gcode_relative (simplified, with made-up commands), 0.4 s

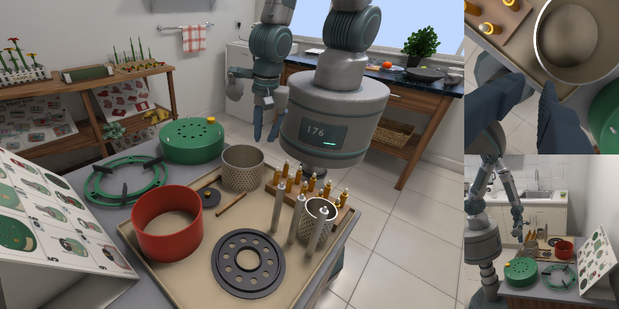R 347 -155 118, 0 -1 -100, 13 -99 1, 21. Base. Camera 917 19 454, -75 -35 -56, -43 90 2

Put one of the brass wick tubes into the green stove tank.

G91 G1 X29.7 Y65.0 Z-5.9 A0.1 B-0.2 C16.0 S21.5
